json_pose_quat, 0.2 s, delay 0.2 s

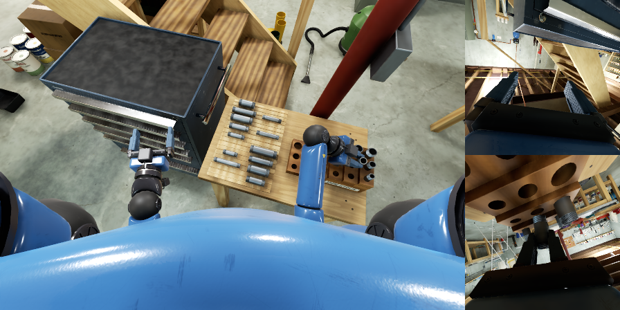R 357 -448 956, -15 -85 -51, 93 -29 21, 26. L 398 244 1078, 99 9 -5, -9 100 0, 94. Base. Head 0 66. Camera 90 0 1601, 41 0 -91, 0 -100 0
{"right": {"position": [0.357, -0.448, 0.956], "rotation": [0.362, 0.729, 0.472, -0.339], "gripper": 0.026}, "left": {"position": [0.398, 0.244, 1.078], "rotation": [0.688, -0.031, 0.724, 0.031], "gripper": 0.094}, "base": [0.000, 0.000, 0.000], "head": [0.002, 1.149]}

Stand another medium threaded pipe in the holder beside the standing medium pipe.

{"right": {"position": [0.358, -0.447, 0.947], "rotation": [0.363, 0.729, 0.472, -0.338], "gripper": 0.016}, "left": {"position": [0.397, 0.244, 1.078]}}
